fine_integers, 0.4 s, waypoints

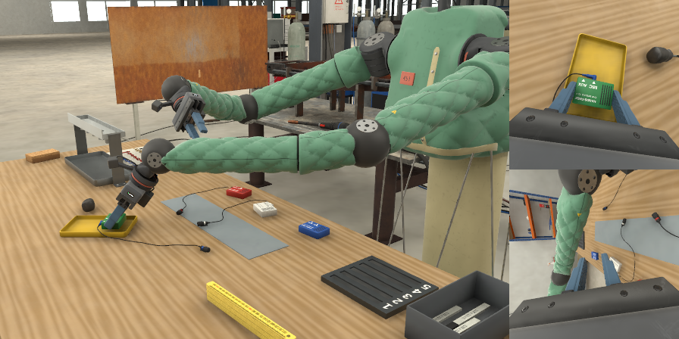R 862 -148 1059, 7 87 -48, 28 -48 -83, 28. L 1126 -122 881, 51 -35 -79, -57 -82 0, 64. Camera 1443 1082 1369, -50 -81 -29, -85 53 -2
86225,-14802,105928,-20717,-2472,-2482,2760,112621,-12239,88130,26704,-8412,9251,6399

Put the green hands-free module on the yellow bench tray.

86230,-14795,105930,-20711,-2474,-2479,2760,112566,-12342,87083,26707,-8404,9249,7599
